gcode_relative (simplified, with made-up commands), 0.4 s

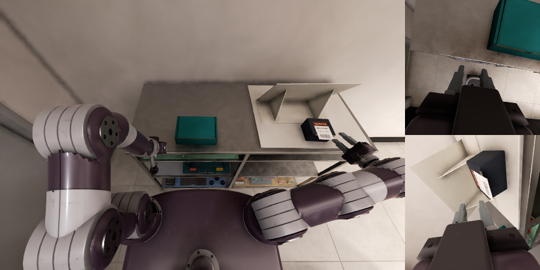R 408 -651 149, 95 20 -24, -28 25 -93, 31. L 364 199 126, 45 0 -89, 0 -100 0, 39. Base. Head 0 57. Camera 11 -3 787, 55 0 -84, 0 -100 0

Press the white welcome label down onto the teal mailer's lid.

T1 G91 G1 X7.1 Y-4.4 Z-40.5 A-11.5 B-2.2 C3.2 S27.4
